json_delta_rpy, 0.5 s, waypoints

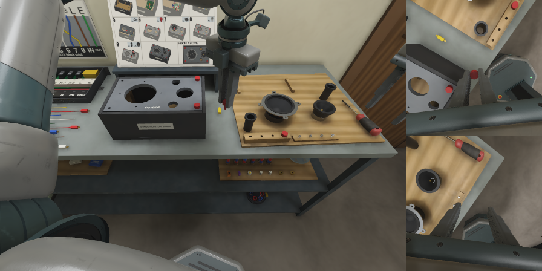R 652 -319 980, 0 0 -100, -70 -72 0, 62. L 547 108 979, 0 -1 -100, -48 -88 1, 18. Base. Camera 128 25 1323, 60 22 -77, 34 -94 0

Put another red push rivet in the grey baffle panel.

{"right": {"position": {"x": 0.1, "y": 1.1, "z": 0.2}}, "left": {"position": {"x": -60.0, "y": 207.4, "z": 16.1}, "rotation": {"roll": 0.6, "pitch": 0.1, "yaw": 2.4}, "grip": 0.00}, "base": {"forward": 0.0, "left": 0.1, "turn_left": 0.0}}
